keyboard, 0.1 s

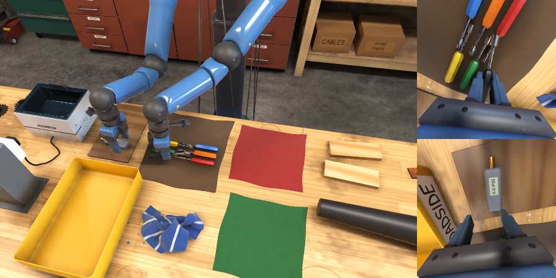R -361 855 677, 0 100 0, 25 0 97, 60. L -189 866 631, 0 100 0, 9 0 -100, 20. Camera 1799, -3 78 62, 100 4 0

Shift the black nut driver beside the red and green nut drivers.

L> a2 w1 e4 x20
